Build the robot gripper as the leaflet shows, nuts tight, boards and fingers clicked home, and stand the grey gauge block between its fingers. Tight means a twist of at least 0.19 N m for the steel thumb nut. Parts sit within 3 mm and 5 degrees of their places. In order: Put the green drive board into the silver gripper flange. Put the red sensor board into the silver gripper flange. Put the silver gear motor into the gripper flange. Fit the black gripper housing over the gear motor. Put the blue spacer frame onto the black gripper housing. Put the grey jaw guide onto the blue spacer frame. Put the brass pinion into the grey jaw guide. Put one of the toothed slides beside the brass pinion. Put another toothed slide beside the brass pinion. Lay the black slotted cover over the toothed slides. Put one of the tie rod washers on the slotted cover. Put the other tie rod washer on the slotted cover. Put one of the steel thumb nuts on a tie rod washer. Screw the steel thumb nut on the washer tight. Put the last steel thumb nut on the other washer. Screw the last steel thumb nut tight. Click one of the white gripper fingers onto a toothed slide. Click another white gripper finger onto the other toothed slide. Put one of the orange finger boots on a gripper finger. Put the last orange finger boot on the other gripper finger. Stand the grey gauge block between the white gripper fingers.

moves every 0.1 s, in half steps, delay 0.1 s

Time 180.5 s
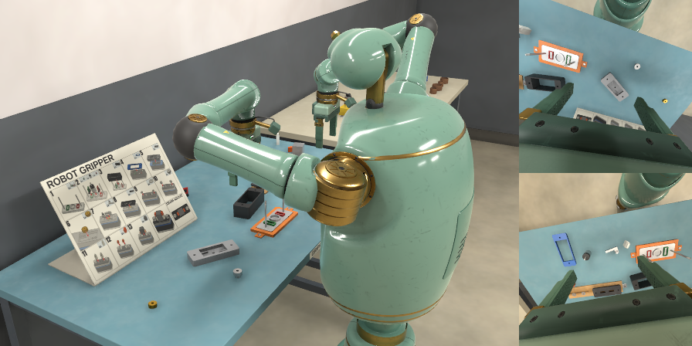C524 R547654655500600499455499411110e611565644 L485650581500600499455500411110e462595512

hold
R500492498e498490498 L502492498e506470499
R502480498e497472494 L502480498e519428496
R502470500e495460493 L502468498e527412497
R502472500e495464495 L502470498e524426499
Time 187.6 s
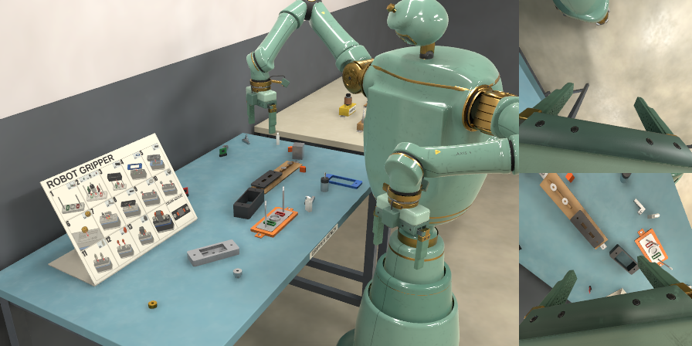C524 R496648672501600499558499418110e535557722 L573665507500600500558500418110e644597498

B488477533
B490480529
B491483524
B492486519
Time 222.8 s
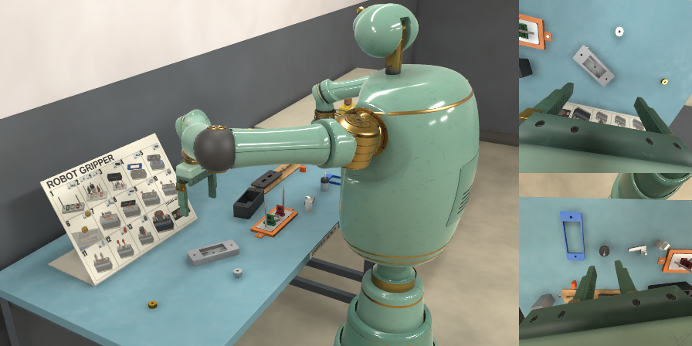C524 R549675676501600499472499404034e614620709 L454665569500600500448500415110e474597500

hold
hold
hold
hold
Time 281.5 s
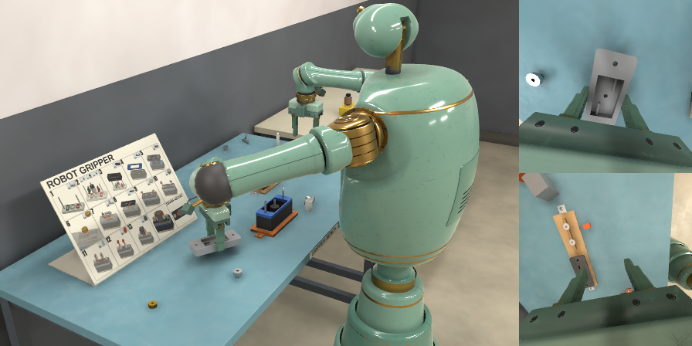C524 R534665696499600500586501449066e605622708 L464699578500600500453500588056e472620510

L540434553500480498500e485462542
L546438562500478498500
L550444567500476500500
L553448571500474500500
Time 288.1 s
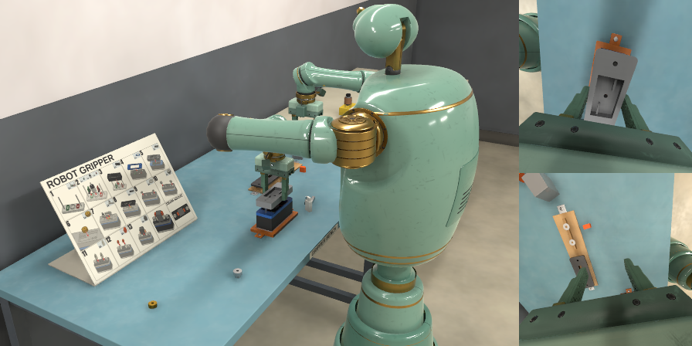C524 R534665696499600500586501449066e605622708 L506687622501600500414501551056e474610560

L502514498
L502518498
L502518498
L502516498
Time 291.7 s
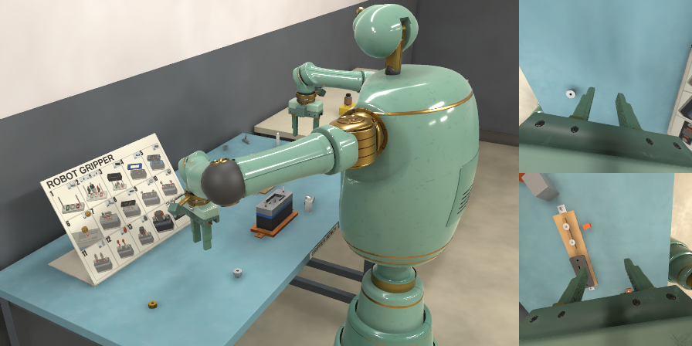C524 R534665696499600500586501449066e605622708 L455688555501600500438500579039e479611490

L440518420500514502500
L440520420500512502500e515500480
L441522422500512500500e510496487
L448520431500512500500e505502495
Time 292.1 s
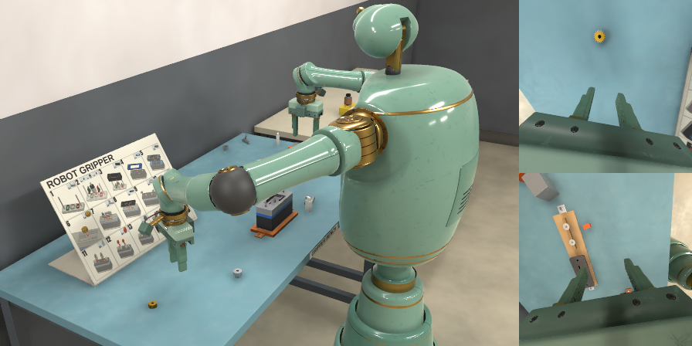C524 R534665696499600500586501449066e605622708 L441693537500600500446500584039e483612483

R502500500 L455520442500510502500
L466520453500508502500
L472518466500506502500
L482514480
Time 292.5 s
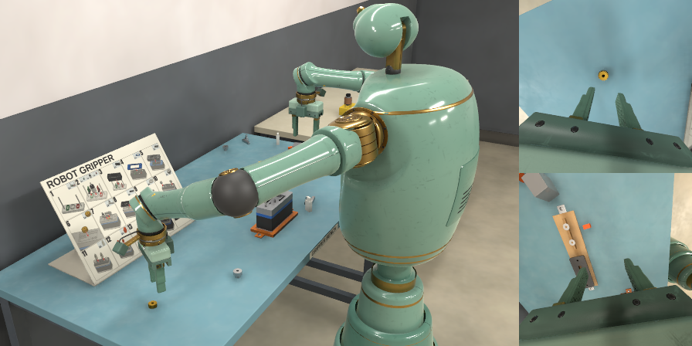C524 R534665696499600500586501449066e605622708 L431697523501600500453500588039e484613483

L491512489
hold
hold
hold
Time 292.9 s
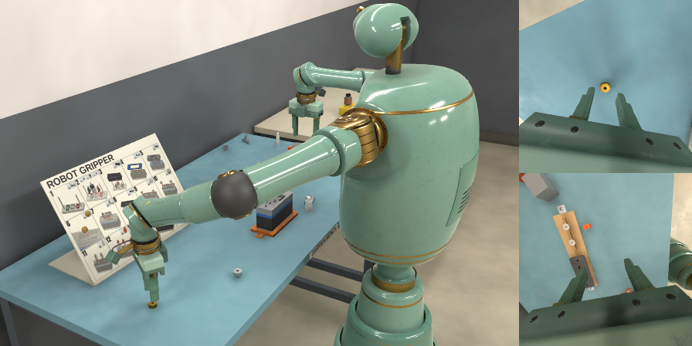C524 R534665696499600500586501449066e605622708 L428700520500600500454500589039e483614484

hold
hold
L502500502
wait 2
L500498500
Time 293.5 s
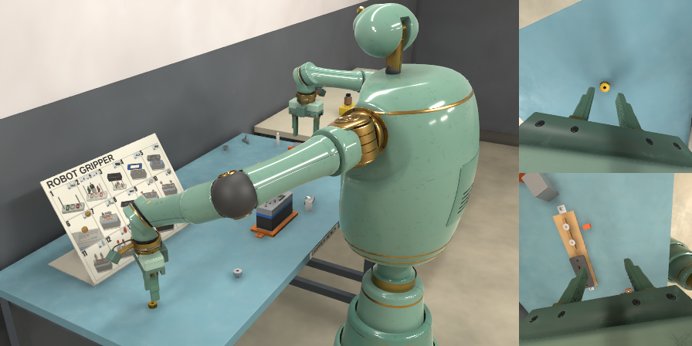C524 R534665696499600500586501449066e605622708 L428700521500600500454500589039e483614484

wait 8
L500506498
L500516498
L500526498
L501530496
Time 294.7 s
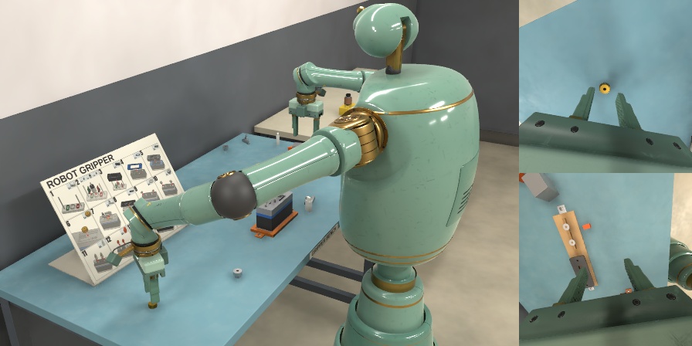C524 R534665696499600500586501449066e605622708 L428703521500600500454500589039e483615484

L500524498
L502514498
L502506500
hold
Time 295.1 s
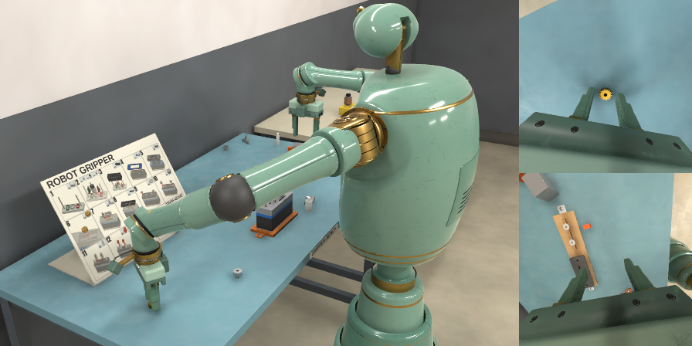C524 R534665696499600500586501449066e605622708 L429707520500600500454500589039e482617486

hold
L500498498500500500469
hold
hold
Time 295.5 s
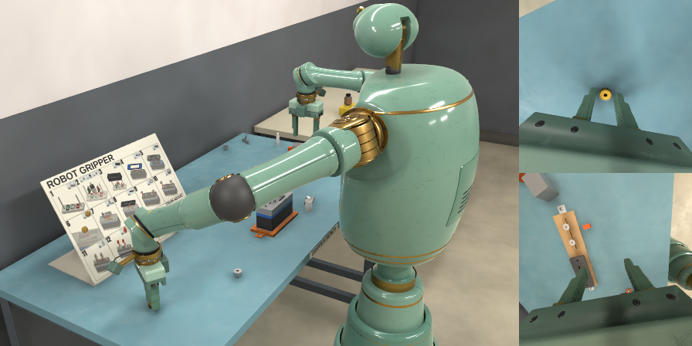C524 R534665696499600500586501449066e605622708 L428707520500600500454500589019e482617486

hold
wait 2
L500490500
L502478502
L507462507500502500500
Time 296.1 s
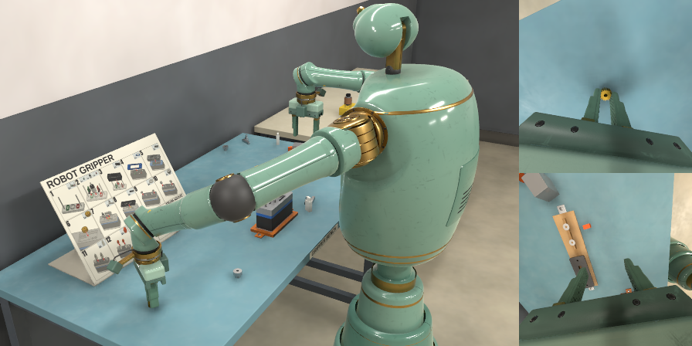C524 R534665696499600500586501449066e605622708 L428706520500600500454500589018e482616485

L514452516500504500500
L531450538500506500500
L548458563500510498500
L559464574500514498500
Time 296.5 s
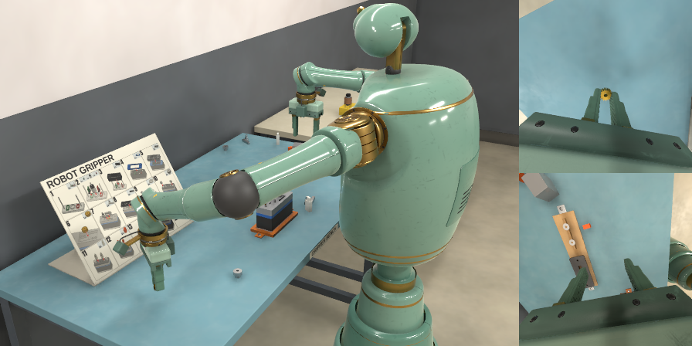C524 R534665696499600500586501449066e605622708 L433696526499600500458500591018e484613482

L563470579500514500500e491488511
L562474581500514500500
L562476583500514498500
L564478583500514498500
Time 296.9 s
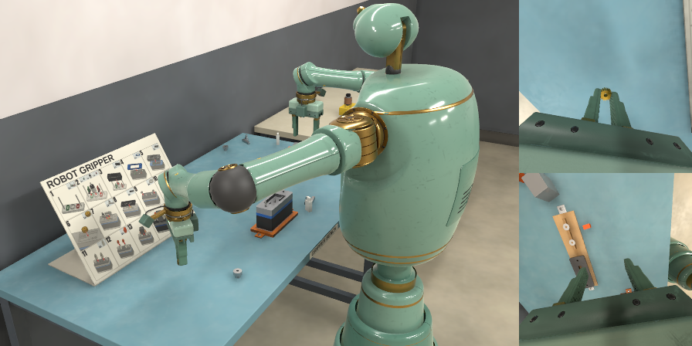C524 R534665696499600500586501449066e605622708 L446690543499600500467500594018e483611484

L564480581500514498500
L564480581500514498500
L564480583500514500500
L564482583500514500500e470492561
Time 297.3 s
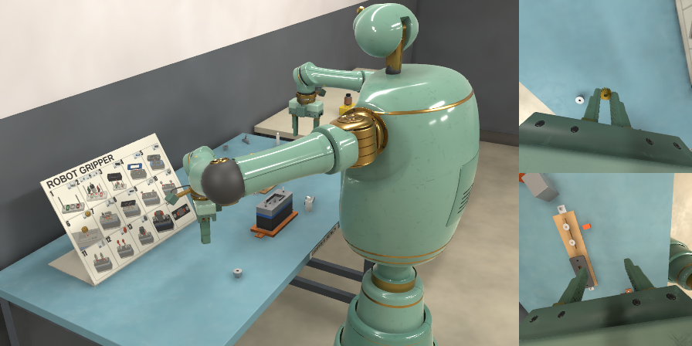C524 R534665696499600500586501449066e605622708 L460685561500600500477500597018e478611492

L564482583500514500500e469486569
L564482583500514500500e472492575
L564484581500514498500e477498582
L566484583500514498500e481494588
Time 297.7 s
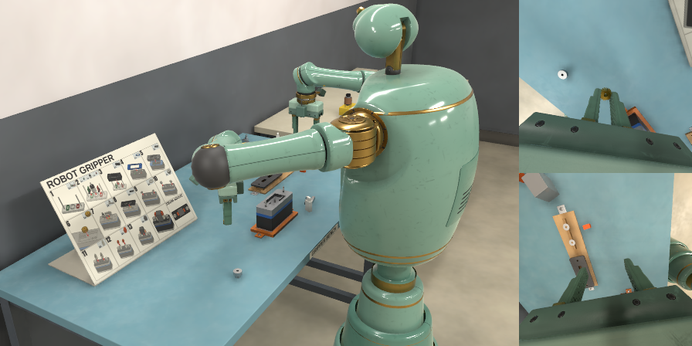C524 R534665696499600500586501449066e605622708 L474682579499600500488500599018e471609507

L564484583500514500500
L562486581502514500500
L564488583502514498500
L562488581502514498500
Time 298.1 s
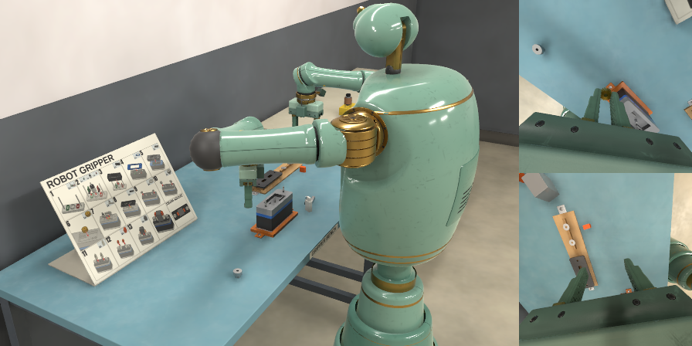C524 R534665696500600500586501449066e605622708 L488679598500600500498500600018e468608527

L561490578500514500500
L554492569500512500500
L547494560502510500500
L538498549502508500500
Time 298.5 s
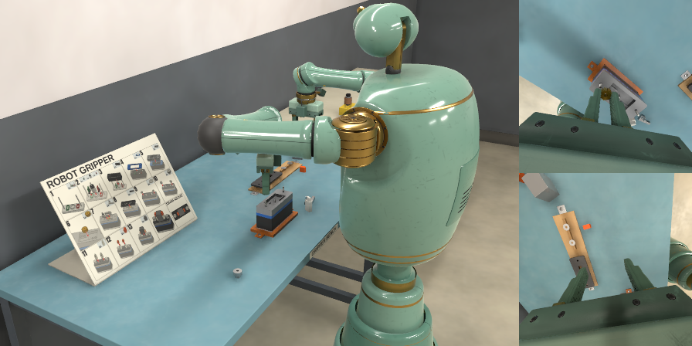C524 R534665696499600500586501449066e605622708 L501677614500600499508501600018e470607548

L530502536502508500500
L519504525
L510504513
L505502505
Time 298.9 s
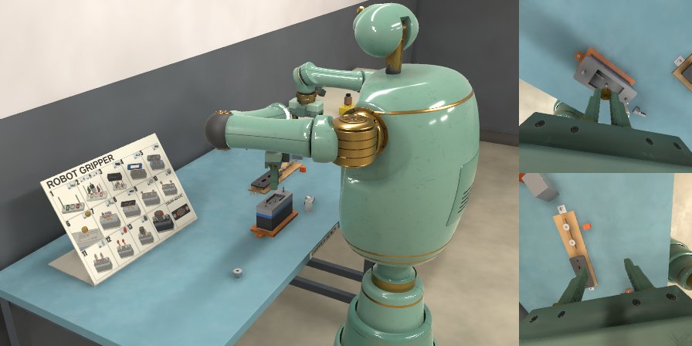C524 R534665696499600500586501449066e605622708 L506677621500600500512500599018e473607557

hold
hold
hold
hold
L500500498
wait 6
L502508498
L502516498
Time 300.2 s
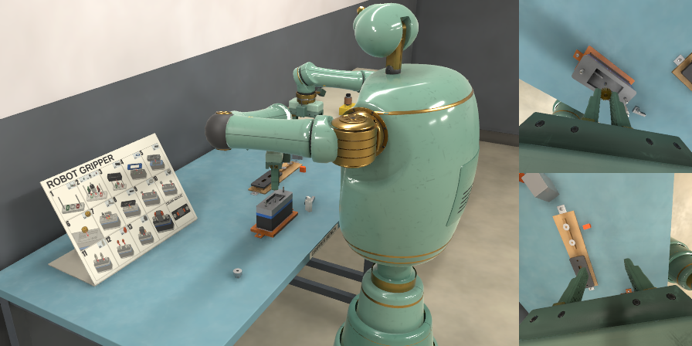C524 R534665696499600500586501449066e605622708 L506678622500600500512500599018e474608558

L502524500
L500528500500502500500
L502526498
L502520500500500500500
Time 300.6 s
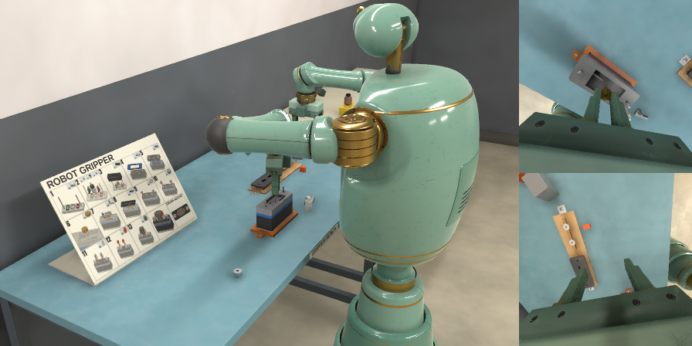C524 R534665696499600500586501449066e605622708 L507683622500600500513500599018e474611558

L500514500
L500508498
L500506498
L500506500
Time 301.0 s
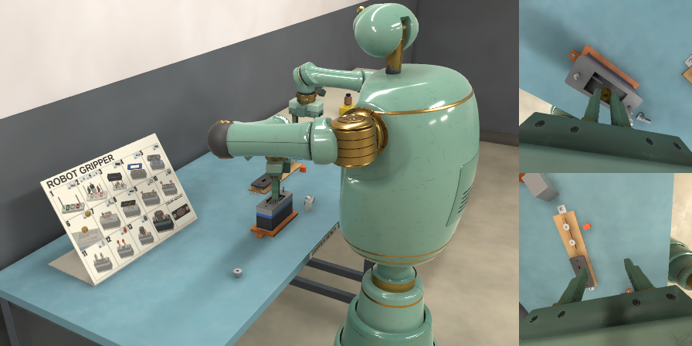C524 R534665696499600500586501449066e605622708 L507686621500600500513500599018e474614559

L500506500
L500510500
L500516498
L500518498
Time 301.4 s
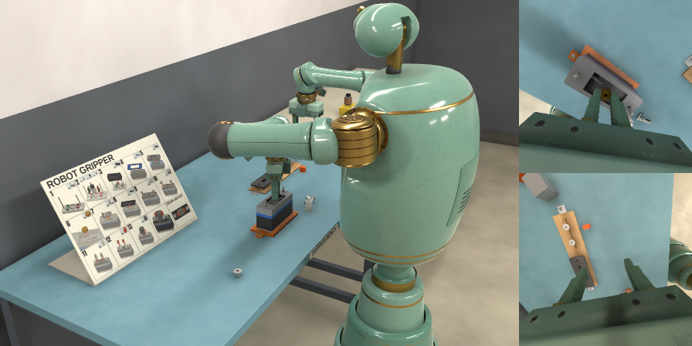C524 R534665696499600500586501449066e605622708 L507687622500600500513500599018e474614559

L500518498
hold
hold
hold
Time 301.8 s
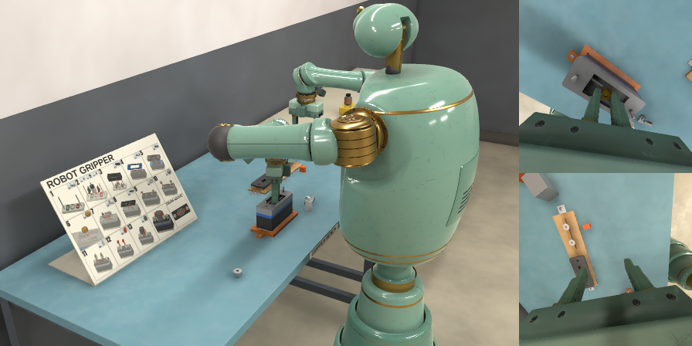C524 R534665696499600500586501449066e605622708 L507689622500600500513500599018e475616559

L502502500500500500510
L500502500500500500505
hold
L502498498
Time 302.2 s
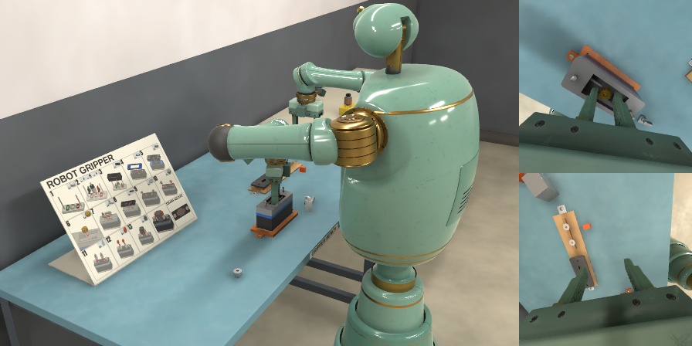C524 R534665696499600500586501449066e605622708 L507689622500600500513500599028e475616559

hold
hold
hold
hold
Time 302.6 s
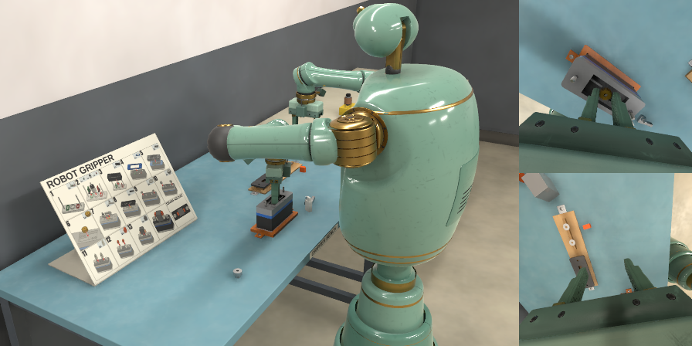C524 R534665696499600500586501449066e605622708 L507689622500600500513500599023e475616559

hold
R501492494 L502490498
R500486486500500500497 L501480496
R500494468500496500500 L495464489
R499508447500492500488 L487454476
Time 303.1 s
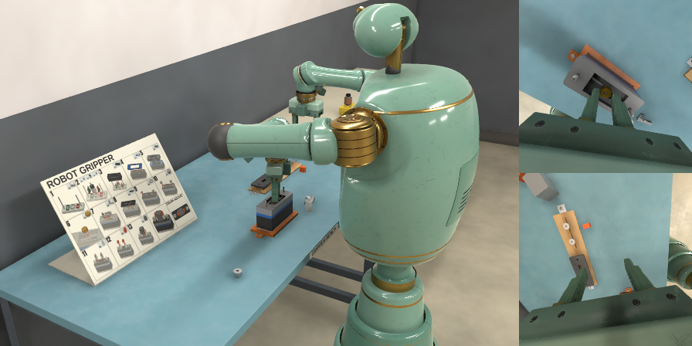C524 R534663695499600500586501449064e604621708 L507687621500600500513500599023e474614558

R497528429500490498500 L474452452
R496544417500488498489 L462456431
R497554411500488500500 L456460418
R497558413498488500495 L455466412
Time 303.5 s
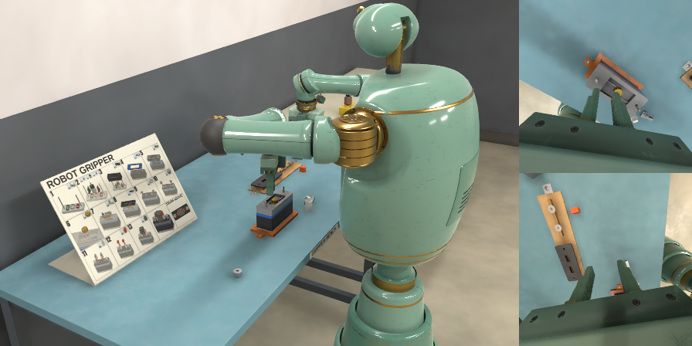C524 R533669681500600501590500456041e600624707 L501677612500600500513500599023e470607548

R498564417498488500500e469554476 L453470411
R498564421500488500500e469558472 L453474413
R499560429500490500500 L451476411
R498552439500492502500 L451478409
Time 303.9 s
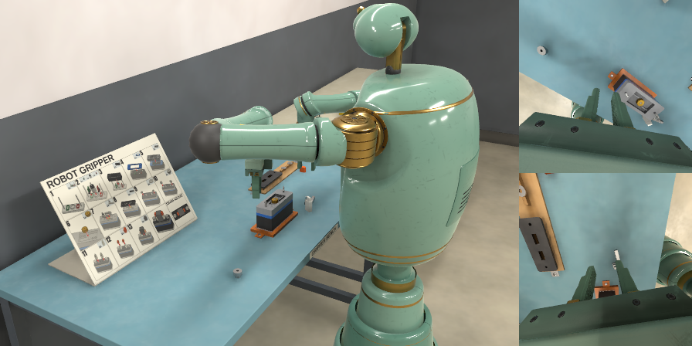C524 R533683663501600500593500464036e593635702 L491671593500600501513499599023e468603525

R500546454500494502500 L453480409
R500538468500496500500 L451482409
R501526480500496500500 L451484409
R499516490 L453486413
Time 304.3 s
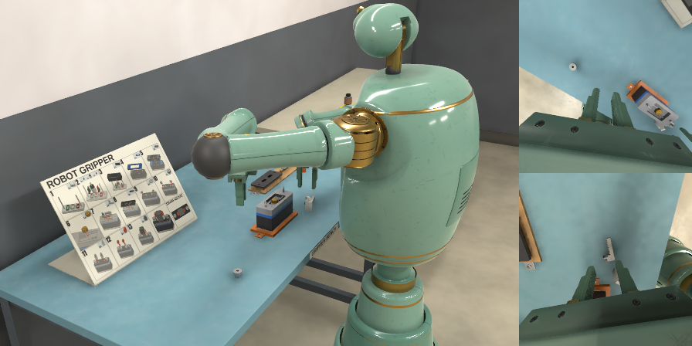C524 R532693652500600500595500468036e589643697 L481666574500600501513499599023e473602501

L458488420
R502502500 L461492428
L467498441
L475502457
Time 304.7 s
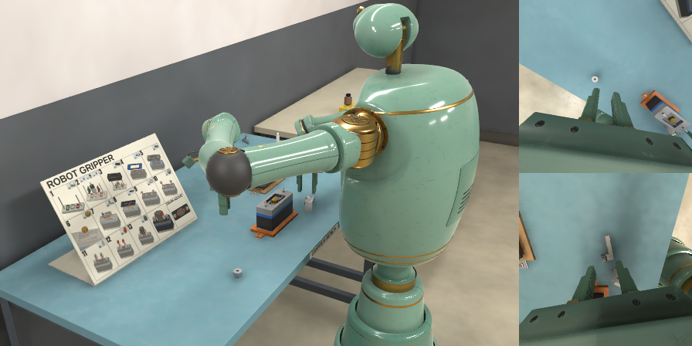C524 R532696651500600500595500469036e589645696 L471664556500600501513499599023e482603484

L485506472
L492506485
L497504494
hold
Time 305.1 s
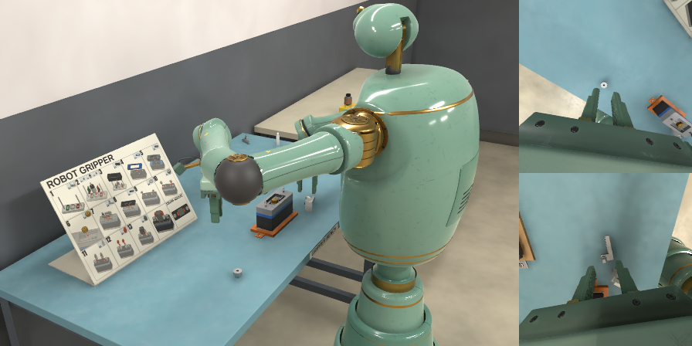C524 R532696651500600500595500469036e589645696 L467665550500600500513500599023e486604479

hold
hold
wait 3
R500508502
R499518504500502500500
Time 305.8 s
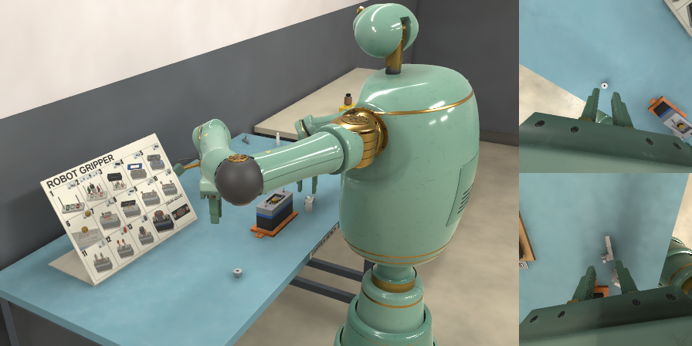C524 R532696651500600500595500469036e589645696 L467665549500600500513500599023e486604479

R499530504
R502538502
R502530502
R500518500
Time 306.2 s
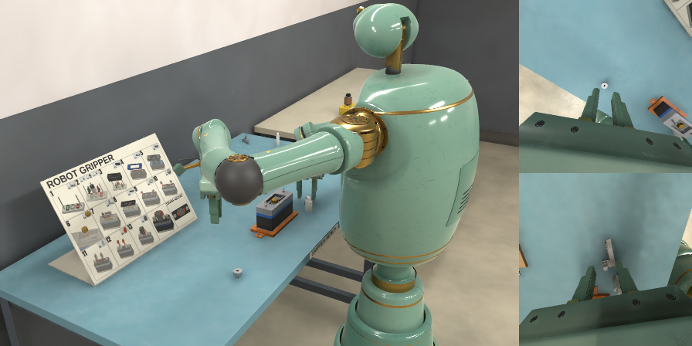C524 R532703651500600500595500468036e591648694 L467665549500600500513500599023e486604479

R500508500
hold
hold
R500498498500500500464
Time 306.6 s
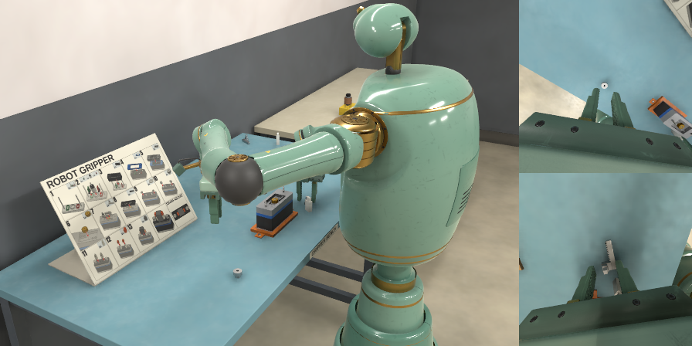C524 R532704652500600500595500468036e591650694 L467665549500600500513500599023e486604479

hold
R500500500
hold
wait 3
R500490500
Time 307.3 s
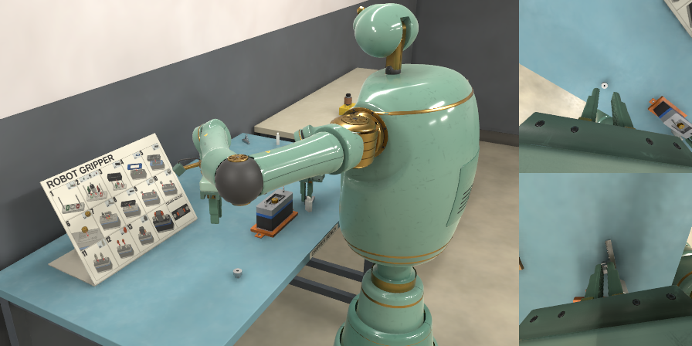C524 R532704651500600500595500468009e591650694 L467665549500600500513500599023e486604479

R500480500
R499460496
R495442491500502500500
R486428482500504500500e463466509
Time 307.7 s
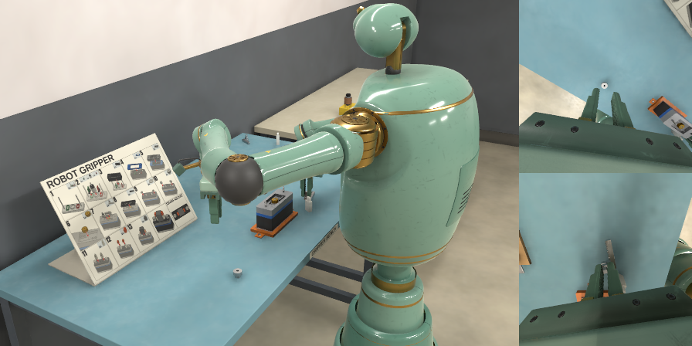C524 R532698651500600500595500468009e590647695 L467665549500600500513500599023e486604479

R476418471500504500500
R463420457500506500500
R454430446500510498500
R446446435498510500500
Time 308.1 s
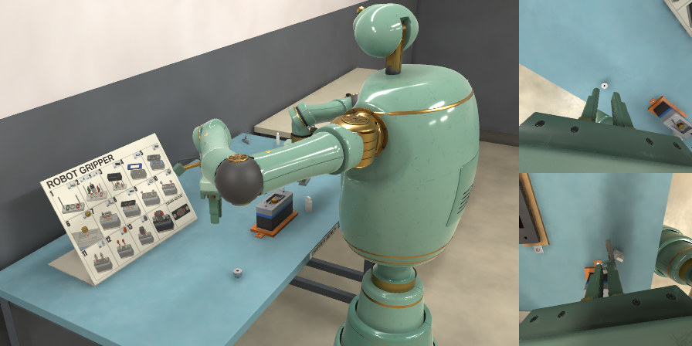C524 R526681644500600501593501464009e578638696 L467665549500600500513500599023e486604479

R441460428500510500500
R439476424500512500500e417482441
R439486426500512502500e430494435
R444498432499510504500
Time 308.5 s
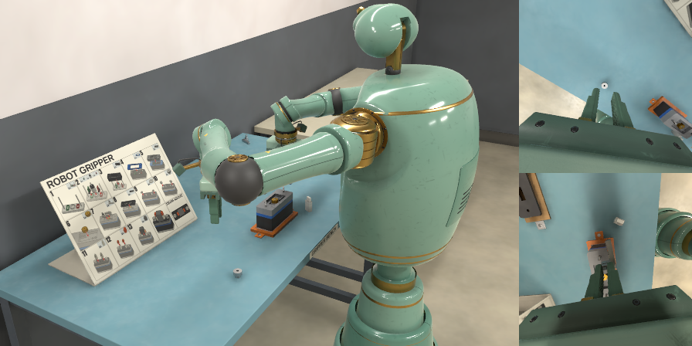C524 R513674628501600500590499456009e559630686 L467665549500600500513500599023e486604479

R451506441499510504500
R464514453498508502500
R472516466
R484516480500502502500
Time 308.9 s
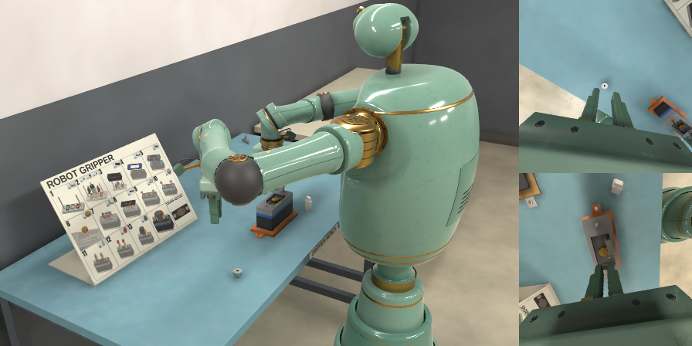C524 R503676616501600500587499451009e548630673 L467665549500600500513500599023e486604479

R493512491
hold
hold
hold
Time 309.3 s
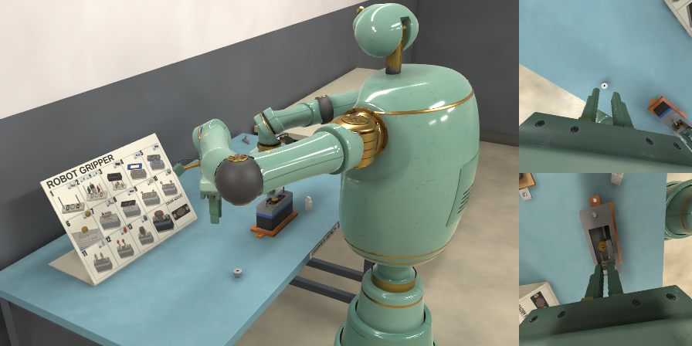C524 R502678614500600500587500450009e547632670 L467665549500600500513500599023e486604479

R500500500
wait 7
R504506501498502498500
R504514502
R504520502
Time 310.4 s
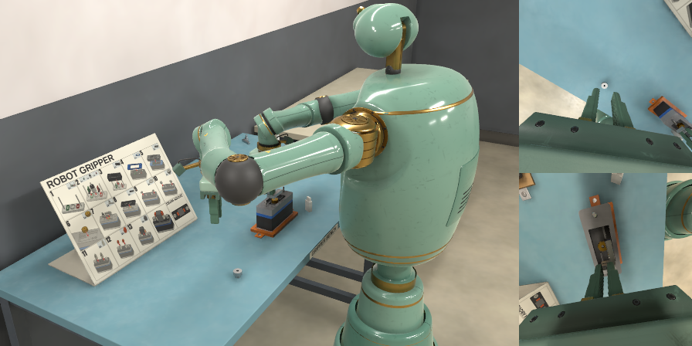C524 R502679614500600500586499450009e547632670 L467665549500600500513500599023e486604479

R502520500
R502514500
R502508500e504514497
R500506500
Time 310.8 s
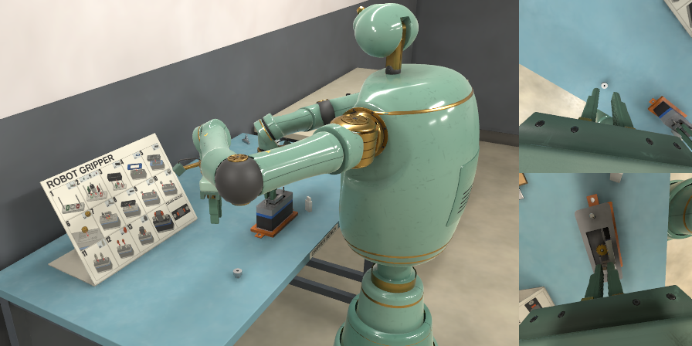C524 R502683614501600499586499449009e548635670 L467665549500600500513500599023e486604479

R500506498
R500506498
R500508498
R500508498
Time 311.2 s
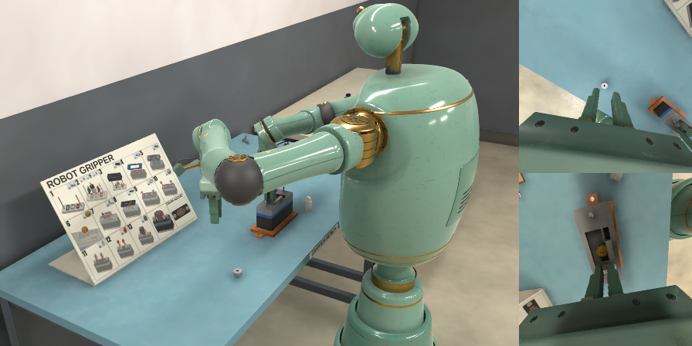C524 R502684614501600499586499449009e549637669 L467665549500600500513500599023e486604479

R500508498
hold
hold
hold
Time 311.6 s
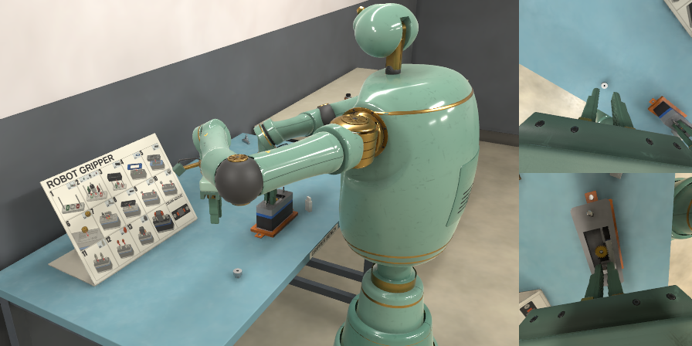C524 R502686614501600499586499449009e549638669 L467665549500600500513500599023e486604479

R500500500500500500510
R500500500500500500509
hold
hold
hold
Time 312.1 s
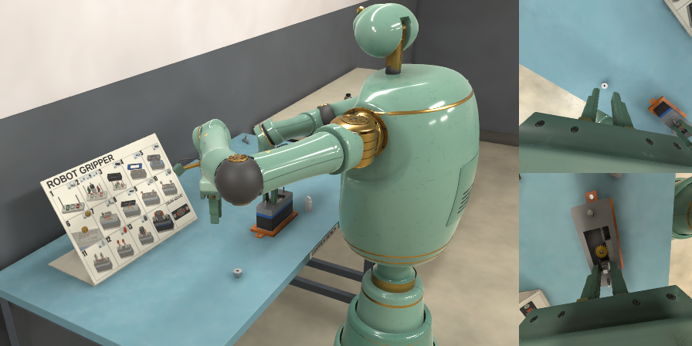C524 R502686614501600499586499449018e549638669 L467665549500600500513500599023e486604479

hold
R502490500
R502478500
R505460507
R516450514
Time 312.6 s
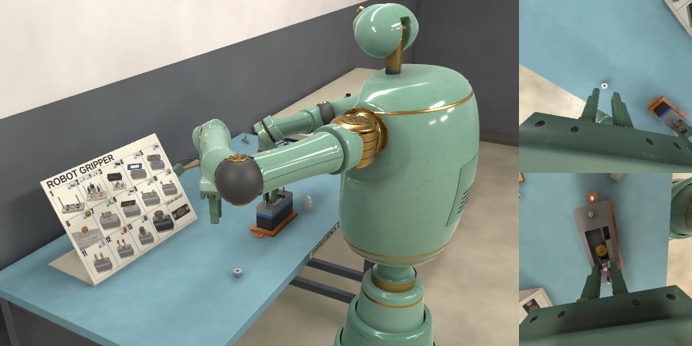C524 R502683614501600499586499449018e549637669 L467665549500600500513500599023e486604479

R540458537
R561478558e546490568
R574498570498502498500e565506573
R576514570e574512568
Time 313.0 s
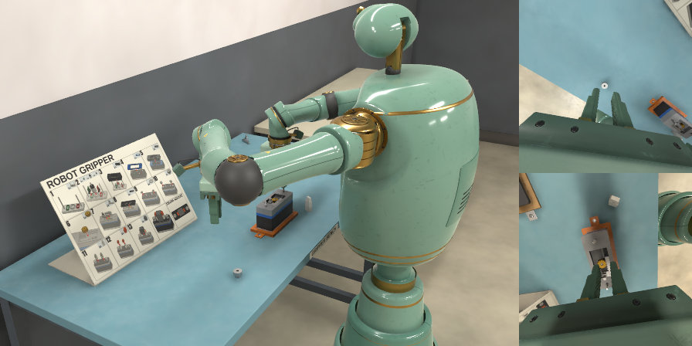C524 R512676623500600499586500449018e553631679 L467665549500600500513500599023e486604479

R569524563e576518556
R558530554
R545532542
R532530530
